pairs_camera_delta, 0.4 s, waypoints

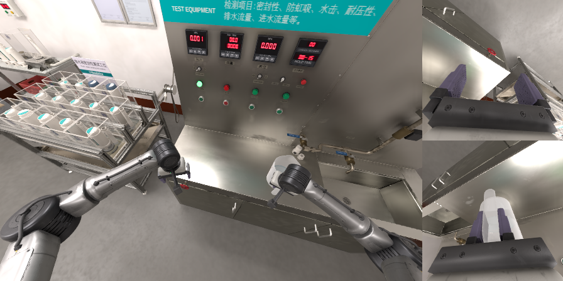R 300 198 618, 14 42 90, -85 -41 33, 22. L -148 150 600, 0 62 78, -98 15 -12, 94. Base. Head -11 52. Camera 1635, 0 -62 -78

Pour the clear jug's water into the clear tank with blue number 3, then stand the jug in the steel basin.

R: position x=-18 y=-2 z=-23 rotation rx=+0.7 ry=+10.8 rz=+12.4 grip=-22 | L: position x=+0 y=-1 z=+0 | base forward=+0 left=+0 turn_left=+0.0
